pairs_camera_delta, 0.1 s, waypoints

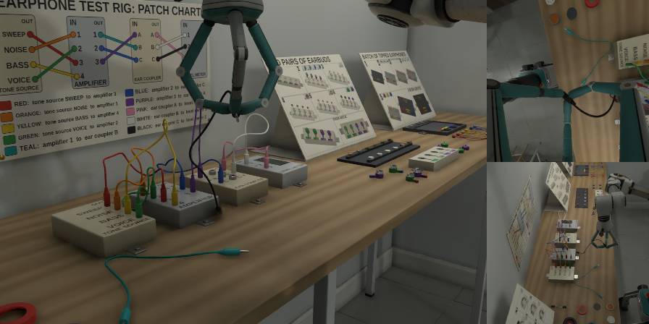R -13 -41 641, 2 100 8, -14 -7 99, 10, tips 0 -15 165, 8 4 165, -9 5 166. Base. Camera 318, 0 -97 -25

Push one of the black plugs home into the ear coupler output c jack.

position x=+44 y=-85 z=+43 rotation rx=+0.4 ry=-0.2 rz=-0.6 grip=-10 thumb thumb_x=+0 thumb_y=+7 thumb_z=-4 index index_x=-11 index_y=-6 index_z=-6 middle middle_x=+12 middle_y=-6 middle_z=-6 | base forward=+0 left=+0 turn_left=+0.0
